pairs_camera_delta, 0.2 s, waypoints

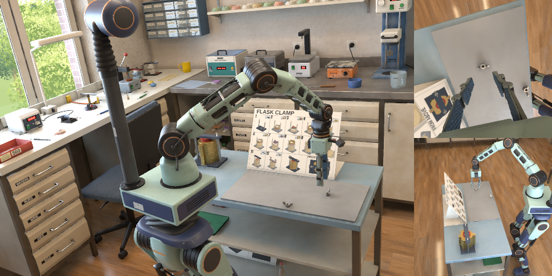R 466 159 1678, 12 93 36, -49 37 -79, 56. Base. Camera 893, -13 -92 -36

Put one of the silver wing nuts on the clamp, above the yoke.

position x=+16 y=+10 z=-13 rotation rx=-0.1 ry=+0.2 rz=-0.3
